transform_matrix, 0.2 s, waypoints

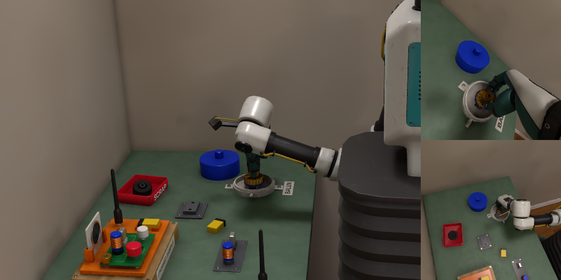R 403 -341 52, 0 0 -100, 17 -99 0, 19, tips 14 29 124, 24 64 125, 5 63 124, -10 42 56, -22 42 51. Base. Camera 65 1303 827, 24 -89 -38, -97 -24 -6
matrix: 0.985 0.170 0.002 0.403 0.170 -0.985 0.003 -0.341 0.003 -0.003 -1.000 0.052; gripper: 0.019; thumb: 0.014 0.029 0.124; index: 0.024 0.064 0.125; middle: 0.005 0.063 0.124; ring: -0.010 0.042 0.056; little: -0.022 0.042 0.051
base: 0.000 0.000 0.000

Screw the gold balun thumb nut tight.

matrix: 0.999 -0.047 -0.001 0.404 -0.047 -0.999 0.001 -0.340 -0.001 -0.001 -1.000 0.053; gripper: 0.005; thumb: 0.015 0.033 0.123; index: 0.024 0.062 0.125; middle: 0.005 0.061 0.124; little: -0.021 0.041 0.051
